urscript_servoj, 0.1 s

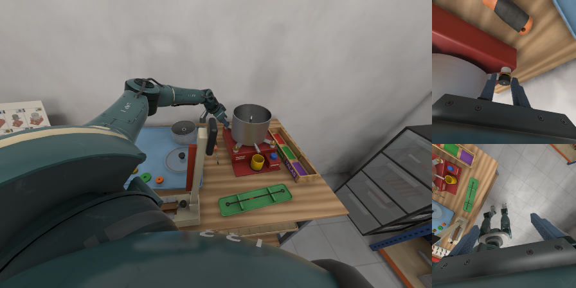R joints 157 35 -121 89 -39 105 -134, 369 -192 1387, 0 0 -100, 0 -100 0, 110. L joints 86 51 -112 52 -56 41 144, 642 439 962, 49 -21 -85, 40 92 0, 31. Torso joints 488. Base. Head 39 43. Camera 93 54 1422, 57 46 -68, 63 -77 0
servoj([2.7396, 0.6044, -2.1108, 1.5602, -0.6749, 1.8290, -2.3334]) # right
rq_move(0) # right
servoj([1.5034, 0.8847, -1.9575, 0.9036, -0.9828, 0.7118, 2.5086]) # left
rq_move(182) # left
set_torso([0.488])
set_base([0.000, 0.000, 0.0000])
set_head([0.6870, 0.7473])

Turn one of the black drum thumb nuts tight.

servoj([2.7401, 0.6069, -2.1114, 1.5615, -0.6760, 1.8291, -2.3342]) # right
servoj([1.4684, 0.7813, -1.9185, 0.7491, -0.9421, 0.7618, 2.4580]) # left
rq_move(184) # left
set_base([0.000, 0.000, -0.0004])
set_head([0.6882, 0.7471])
